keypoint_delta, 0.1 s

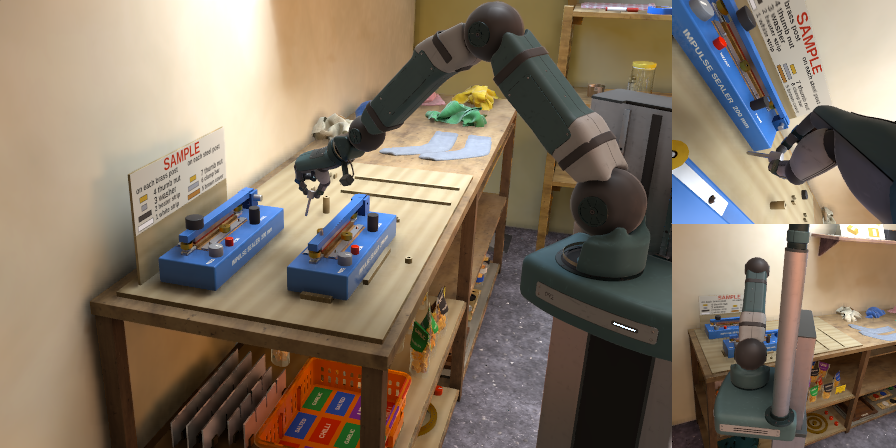R -51 555 1588, -3 89 46, -93 -19 31, 4, tips 15 33 124, 16 59 126, 6 45 63. Base. Camera 701, 0 37 93, 100 -1 0

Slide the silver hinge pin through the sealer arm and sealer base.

R520494511488507485498507487t501509497i501491497m500500500 B500500500
